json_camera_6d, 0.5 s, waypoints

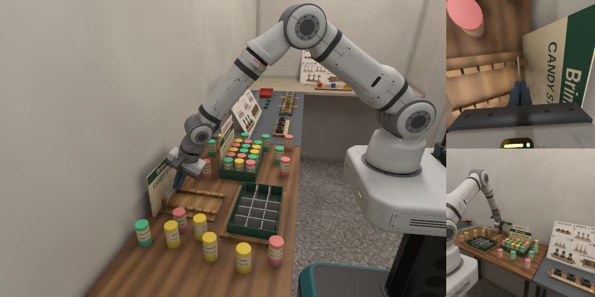R -149 120 877, -35 78 51, -89 -44 6, 1. Base. Camera 569, -4 -89 -45
{"arm": {"position": [-0.149, 0.120, 0.877], "rotation": [-0.272, 0.439, -0.856, -0.895, -0.443, 0.057], "gripper": 0.001}, "base": [0.000, 0.000, 0.000]}

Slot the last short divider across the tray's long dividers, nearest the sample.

{"arm": {"position": [-0.110, 0.082, 0.857], "rotation": [-0.468, 0.413, -0.781, -0.837, -0.489, 0.243], "gripper": 0.000}, "base": [0.000, 0.000, 0.000]}
